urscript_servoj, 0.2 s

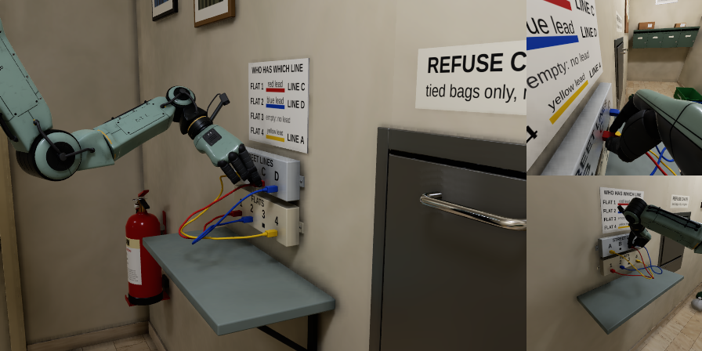R joints -35 21 91 -48 -96 119, 665 195 208, 59 9 -80, 12 -99 -3, 1, tips 19 43 147, 21 71 150, 9 54 75, -14 52 68. Torso joints 806. Camera 428 -977 434, 21 96 -18, 98 -22 0
servoj([-0.6118, 0.3640, 1.5826, -0.8393, -1.6779, 2.0775])
rq_move(254)
set_thumb([0.019, 0.043, 0.147])
set_index([0.021, 0.071, 0.150])
set_middle([0.009, 0.054, 0.075])
set_ring([-0.014, 0.052, 0.068])
set_torso([0.806])

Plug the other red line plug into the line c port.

servoj([-0.6114, 0.3578, 1.5908, -0.8393, -1.6791, 2.0747])
rq_move(255)
set_thumb([0.023, 0.068, 0.137])
set_index([0.027, 0.044, 0.138])
set_middle([0.009, 0.054, 0.076])
